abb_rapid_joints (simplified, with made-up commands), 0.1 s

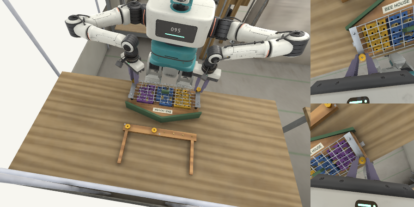R joints 94 50 -86 132 -84 93 -65, 324 -174 112, 0 0 -100, -54 -84 0, 26. L joints 124 53 -118 141 103 -75 76, 287 195 110, 0 0 -100, -8 -100 0, 25. Torso joints 332. Base. Camera 882 58 878, -49 -9 -87, -24 97 4
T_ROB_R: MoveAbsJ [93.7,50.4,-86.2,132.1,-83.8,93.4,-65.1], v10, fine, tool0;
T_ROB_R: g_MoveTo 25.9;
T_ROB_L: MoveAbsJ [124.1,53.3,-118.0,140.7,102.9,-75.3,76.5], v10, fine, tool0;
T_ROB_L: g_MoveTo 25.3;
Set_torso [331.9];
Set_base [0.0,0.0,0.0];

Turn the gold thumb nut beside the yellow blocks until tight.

T_ROB_R: MoveAbsJ [93.7,50.4,-86.8,132.2,-84.2,93.0,-37.7], v30, fine, tool0;
T_ROB_R: g_MoveTo 0.5;
T_ROB_L: MoveAbsJ [122.3,54.1,-116.4,140.8,102.1,-76.3,47.7], v80, fine, tool0;
T_ROB_L: g_MoveTo 0.0;
Set_torso [333.4];
Set_base [0.2,0.1,0.0];
